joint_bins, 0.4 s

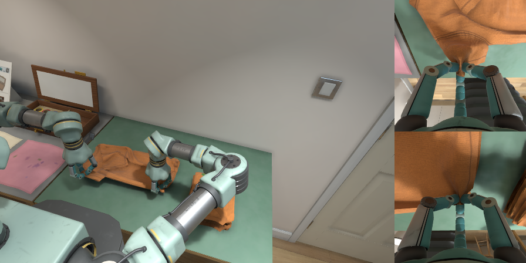R joints 98 34 -105 111 -116 93 -12, 459 -140 47, 0 0 -100, -51 -86 0, 3, tips 0 -10 143, 8 4 143, -8 4 144. L joints 93 37 -88 125 -122 112 -9, 393 138 101, 0 0 -100, 50 -87 0, 4, tips 0 10 144, 8 -5 143, -9 -5 144. Torso joints 263. Base. Camera -70 -363 819, 76 13 -63, 25 -96 10

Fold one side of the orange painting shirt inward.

139 128 130 119 131 131 117 0 128 128 128 128 128 128 128 128 128 148 124 128 103 135 134 104 0 128 128 128 128 128 128 128 128 128 128 128 128 128
